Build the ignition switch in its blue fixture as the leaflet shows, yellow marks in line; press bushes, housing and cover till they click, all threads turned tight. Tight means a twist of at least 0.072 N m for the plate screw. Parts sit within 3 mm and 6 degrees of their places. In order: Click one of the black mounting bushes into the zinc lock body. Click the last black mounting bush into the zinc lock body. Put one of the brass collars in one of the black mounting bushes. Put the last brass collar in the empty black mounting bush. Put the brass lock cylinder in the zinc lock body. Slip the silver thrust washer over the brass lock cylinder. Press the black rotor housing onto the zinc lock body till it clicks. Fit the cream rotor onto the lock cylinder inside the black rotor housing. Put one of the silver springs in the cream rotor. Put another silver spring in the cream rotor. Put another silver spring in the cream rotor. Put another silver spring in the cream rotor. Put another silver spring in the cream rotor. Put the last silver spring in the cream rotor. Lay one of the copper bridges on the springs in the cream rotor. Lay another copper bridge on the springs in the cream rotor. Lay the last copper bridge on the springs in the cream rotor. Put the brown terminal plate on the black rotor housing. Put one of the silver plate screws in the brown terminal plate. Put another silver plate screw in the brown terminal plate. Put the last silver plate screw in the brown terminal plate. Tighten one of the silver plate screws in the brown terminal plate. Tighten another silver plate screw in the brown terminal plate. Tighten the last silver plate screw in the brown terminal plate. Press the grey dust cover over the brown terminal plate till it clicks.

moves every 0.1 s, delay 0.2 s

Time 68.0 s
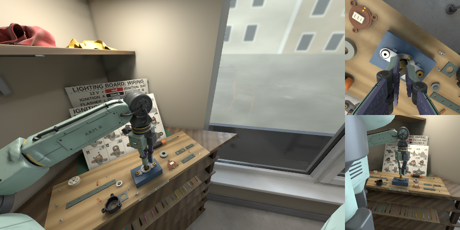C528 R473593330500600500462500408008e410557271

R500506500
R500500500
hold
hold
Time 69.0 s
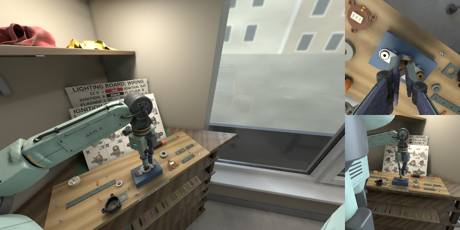C528 R473594330500600500462500408008e410558270

R500490500
R500494500
R500496500
hold
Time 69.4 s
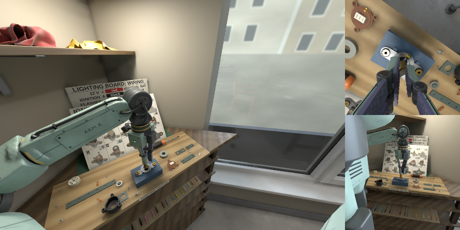C528 R473590330500600500462500408008e410556270

hold
hold
R500501500500501500500
R500502500500503500500
R500504500500503500500e500499499
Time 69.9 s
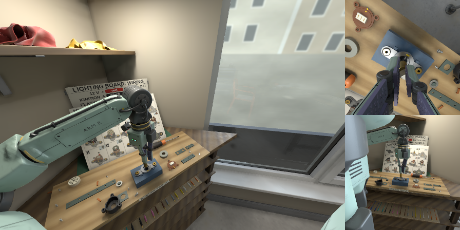C528 R473589330500600500462500408008e410556271

R500504500500502500500e500495496
R500503500500501500500e501491494
R500503500e501491493
R500504500e501493494
